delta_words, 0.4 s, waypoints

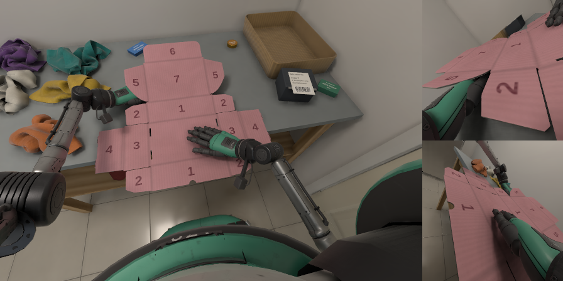R 18 545 261, -22 96 15, -82 -27 51, 32, tips 55 104 74, 27 145 95, 5 157 97, -18 148 94, -39 122 87. L -249 543 471, 28 93 23, -72 37 -59, 29, tips 56 -104 74, 27 -143 97, 5 -153 102, -17 -145 97, -39 -121 88. Base. Camera 1285, 2 86 51, 100 -2 0

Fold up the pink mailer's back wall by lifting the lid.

R down 14 near 3 tipnear 1 tipright 1 close 14t500500500i500499501m499494508r500498504l500499501 L right 17 up 27 near 23 tipaway 2 cw 15 tipright 4 close 1t500500500i500500500m500501501r500500500l500498497 B500500500
